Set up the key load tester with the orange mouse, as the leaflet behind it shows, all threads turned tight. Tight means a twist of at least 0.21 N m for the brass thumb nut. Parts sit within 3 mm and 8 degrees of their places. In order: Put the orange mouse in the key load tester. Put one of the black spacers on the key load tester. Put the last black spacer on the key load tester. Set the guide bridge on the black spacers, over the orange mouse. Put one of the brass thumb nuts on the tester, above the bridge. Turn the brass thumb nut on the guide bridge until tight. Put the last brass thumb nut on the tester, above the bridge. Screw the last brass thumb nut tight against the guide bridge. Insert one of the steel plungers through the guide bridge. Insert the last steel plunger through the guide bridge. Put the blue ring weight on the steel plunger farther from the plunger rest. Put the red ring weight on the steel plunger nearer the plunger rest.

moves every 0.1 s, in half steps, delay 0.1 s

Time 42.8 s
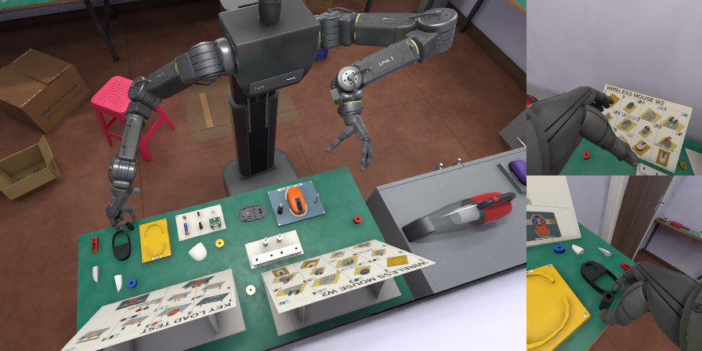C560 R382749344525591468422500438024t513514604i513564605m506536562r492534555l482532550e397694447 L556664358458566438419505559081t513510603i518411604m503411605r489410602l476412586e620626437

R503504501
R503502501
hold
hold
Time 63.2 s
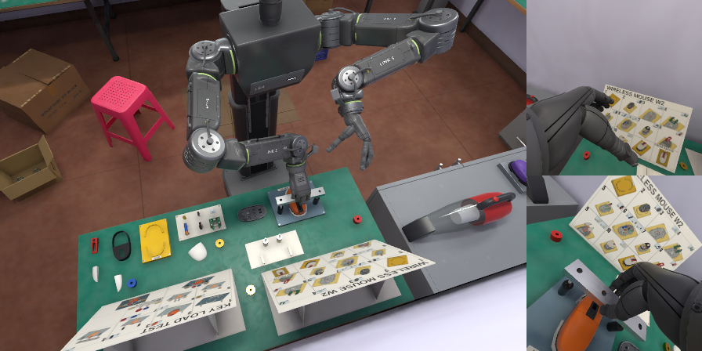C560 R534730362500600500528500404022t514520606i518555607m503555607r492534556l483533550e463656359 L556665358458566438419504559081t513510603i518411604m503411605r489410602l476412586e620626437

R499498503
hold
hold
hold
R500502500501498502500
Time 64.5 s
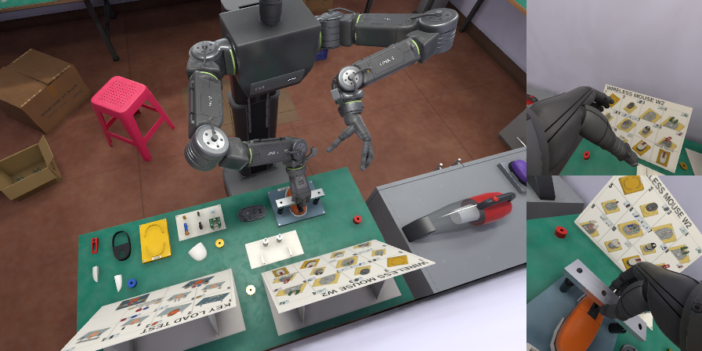C560 R535734362498600501532501405022t514520606i518555607m503555607r492534556l483533550e465654359 L557664358458566438419505559081t513510603i518411604m503411605r489410602l476412586e620626437

R499510503
R499510503
R499510503
hold
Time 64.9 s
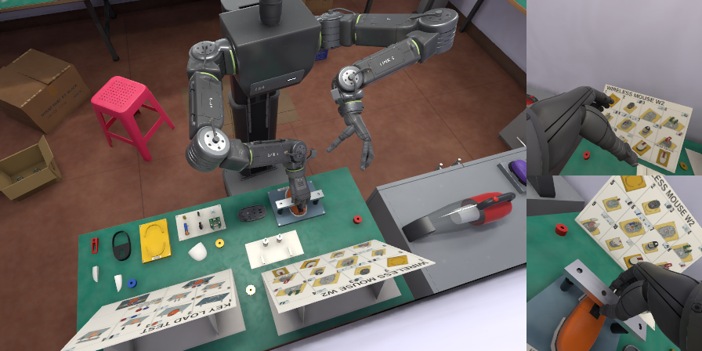C560 R535736362498600501532501405022t514520606i518555607m503555607r492534556l483533550e466655359 L557664358458566438419505559081t513510603i518411604m503411605r489410602l476412586e620626437

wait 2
R499498503
hold
R501498504498498501500
R501502502
R501506502
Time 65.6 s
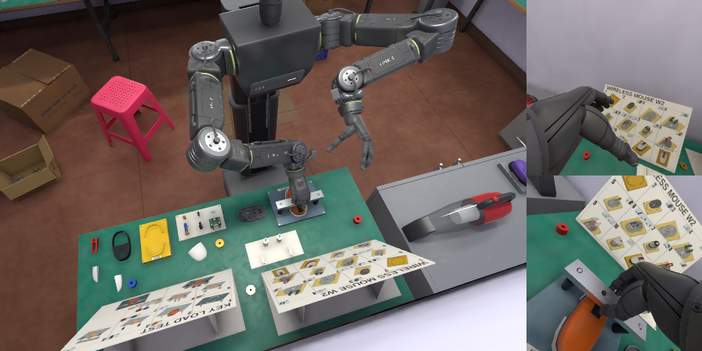C560 R535737362498600500533501406022t514520606i518555607m503555607r492534556l483533550e466656359 L557664358458566438419505559081t513510603i518411604m503411605r489410602l476412586e620626437

R499508503
R499498503
hold
hold
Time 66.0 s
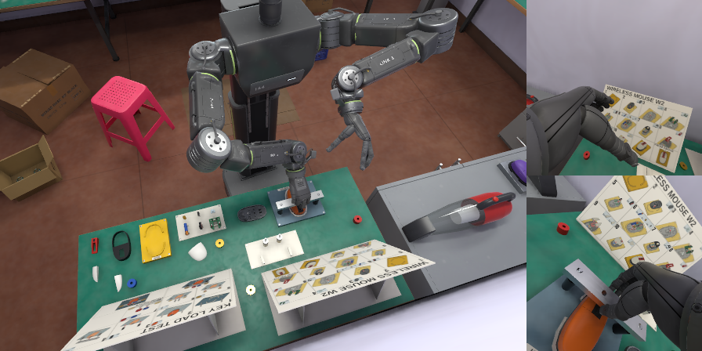C560 R535737362498600500533501406022t514520606i518555607m503555607r492534556l483533550e466656359 L556664358458566438419505559081t513510603i518411604m503411605r489410602l476412586e620626437

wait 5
R498500501
hold
R499498503
hold
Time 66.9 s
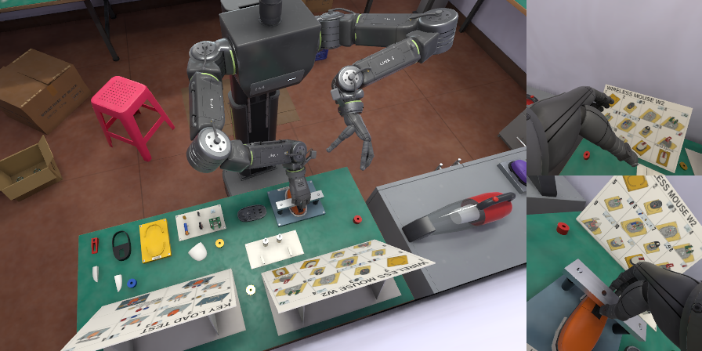C560 R535737362498600500533501406022t514520606i518555607m503555607r492534556l483533550e466656359 L557664358458566438419505559081t513510603i518411604m503411605r489410602l476412586e620626437

R499498503
R497500503
hold
R496498501
R498498501
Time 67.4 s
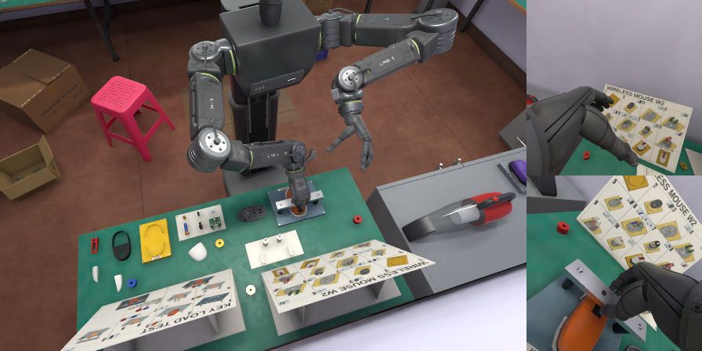C560 R534737362498600500533501406022t514520606i518555607m503555607r492534556l483533550e466656359 L557664358458566438419505559081t513510603i518411604m503411605r489410602l476412586e620626437

hold
R501500502
hold
hold
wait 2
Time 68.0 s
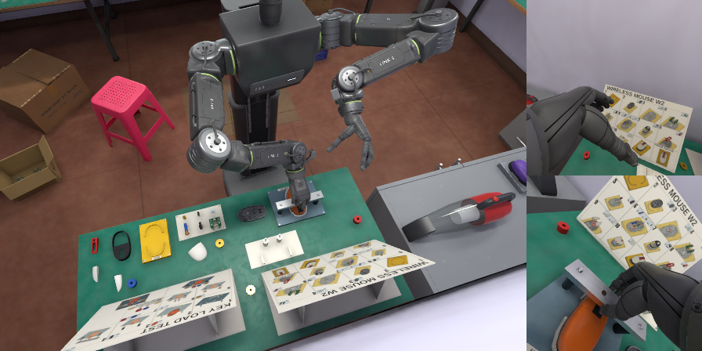C560 R535737362498600500533501406022t514520606i518555607m503555607r492534556l483533550e466656359 L557664358458566438419504559081t513510603i518411604m503411605r489410602l476412586e620626437

R498502501
R498506501
R499510503
R499510503499502498500
R499508503
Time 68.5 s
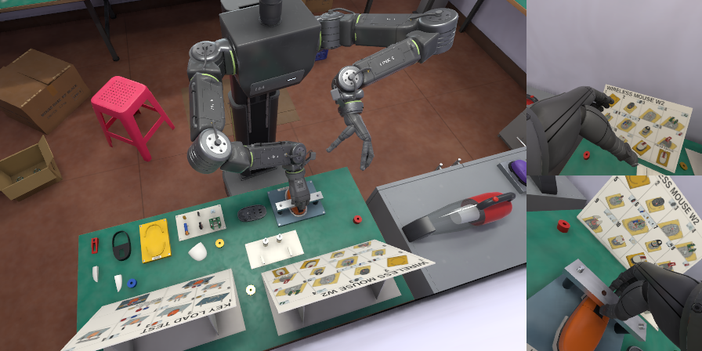C560 R535739362498600500533501406022t514520606i518555607m503555607r492534556l483533550e466658359 L557664358458566438419504559081t513510603i518411604m503411605r489410602l476412586e620626437

R498508501
R499506503
hold
hold
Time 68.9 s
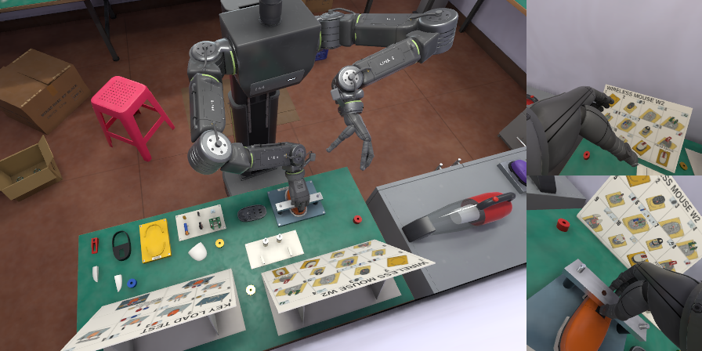C560 R535740362499600500532500405022t514520606i518555607m503555607r492534556l483533550e466659360 L556664358458566438419505559081t513510603i518411604m503411605r489410602l476412586e620626437

R499500503
hold
R498498501
R498500501
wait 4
Rt498504499i500490498m500493498
Rt499501500i500497500m500498500
Rt500499500i500501500m500501500
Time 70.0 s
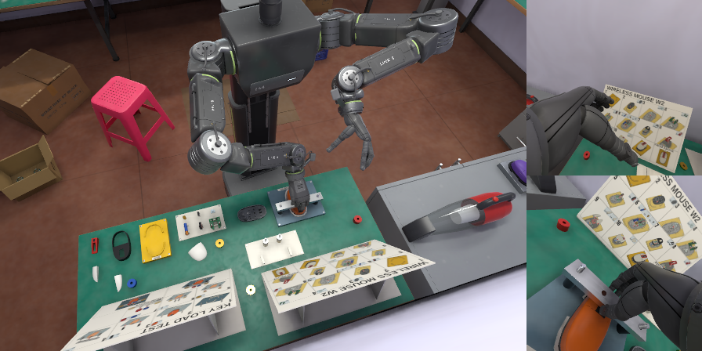C560 R535740362499600500532500405025t514517606i518555607m502554608r492534556l483533550e466659360 L557664358458566438419504559081t513510603i518411604m503411605r489410602l476412586e620626437

Ri499502500m500502500
Rt500500499i499503500m500503500
R499498503t500499500i499503500m500503500
Rt500496499i500506499m500506499
Rt499493499i501509498m501510498
Rt499493499i502509499m502510498
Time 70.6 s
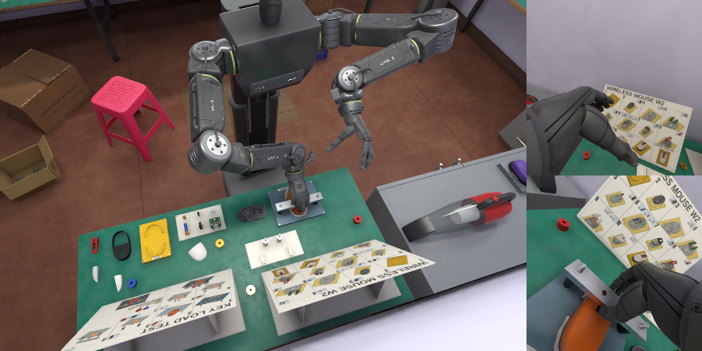C560 R535740362499600500532500405032t514515605i517561606m502560607r492534556l483533550e466659360 L557664358458566438419505559081t513510603i518411604m503411605r489410602l476412586e620626437

Rt499496500m502506499
Rt499499500i502502500
R498496501m501500500
R497480499
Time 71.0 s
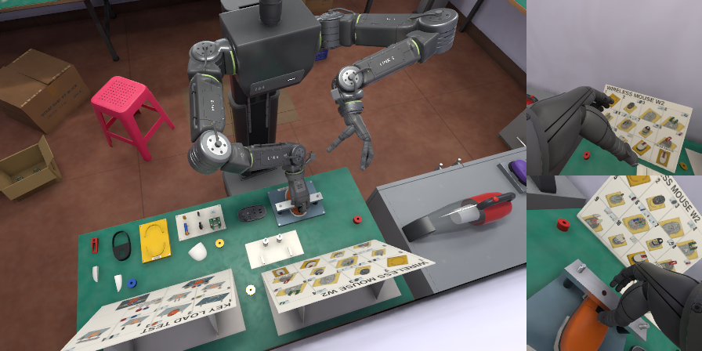C560 R535740362499600500532500405045t513510605i519568606m504568606r492534556l483533550e466659360 L557664358458566438419505559081t513510603i518411604m503411605r489410602l476412586e620626437

R494464495499504498500
R484460482501516496500
R472466465501526491500e474474498
R464478453503534489500e474466498
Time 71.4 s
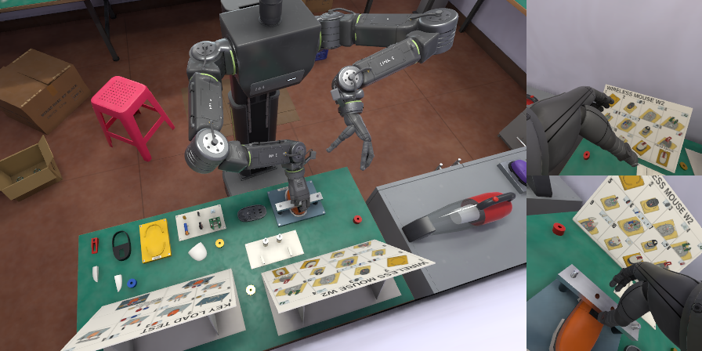C560 R533735360500600500527500404045t513510605i520567606m505568606r492534556l483533550e462655359 L557664358458566438419504559081t513510603i518411604m503411605r489410602l476412586e620626437

R463484449500536487500e470478499
R460488447501538489500e466492500
R460490447500538487500e463500501
R461490449500538487500
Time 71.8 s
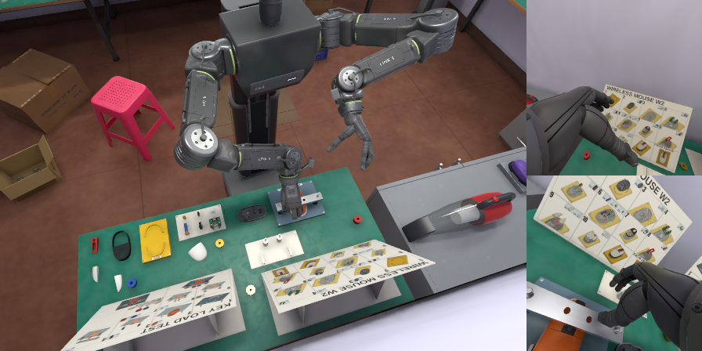C560 R527732350508600500504500400045t513510605i520567606m505568606r492534556l483533550e456652359 L557665358458566438420504559081t513510603i518411604m503411605r489410602l476412586e620626437

R461490449498538488500
R461492449496538489500
R463490449496536489500e482492502
R464490451496536489500e487482500
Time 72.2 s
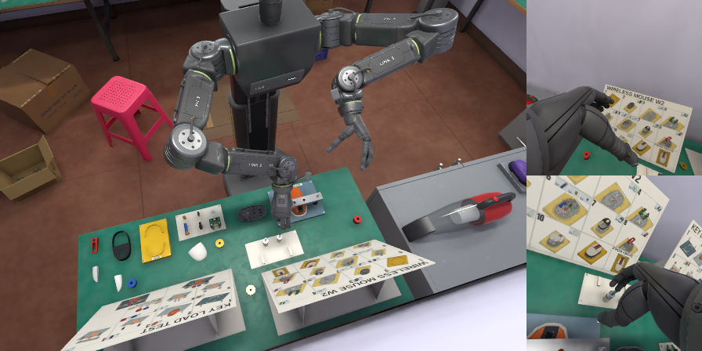C560 R519730339517599496477500403045t513510605i520567606m505568606r492534556l483533550e450652359 L556664358458566438420505559081t513510603i518411604m503411605r489410602l476412586e620626437

R464490453496536489500e490484501
R475494468498524492500
hold
hold
